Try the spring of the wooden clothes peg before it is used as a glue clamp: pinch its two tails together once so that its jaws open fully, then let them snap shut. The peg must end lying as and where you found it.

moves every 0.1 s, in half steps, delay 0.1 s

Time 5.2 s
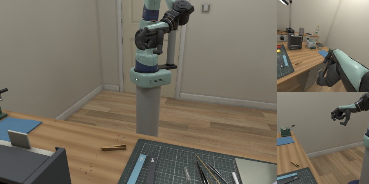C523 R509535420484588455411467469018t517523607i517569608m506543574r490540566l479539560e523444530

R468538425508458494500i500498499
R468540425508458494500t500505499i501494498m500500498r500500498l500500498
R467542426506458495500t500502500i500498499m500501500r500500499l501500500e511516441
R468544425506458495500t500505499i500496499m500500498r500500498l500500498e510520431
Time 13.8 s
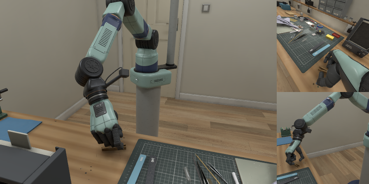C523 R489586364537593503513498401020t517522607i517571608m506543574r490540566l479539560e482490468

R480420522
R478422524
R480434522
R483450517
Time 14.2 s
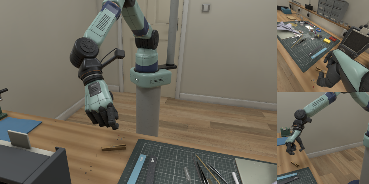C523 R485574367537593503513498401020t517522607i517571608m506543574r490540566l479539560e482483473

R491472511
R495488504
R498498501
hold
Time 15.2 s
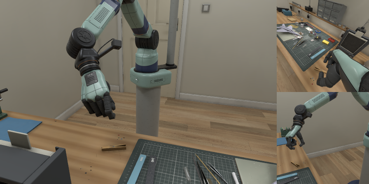C523 R483569369537593503513498401020t517522607i517571608m506543574r490540566l479539560e482480476

done
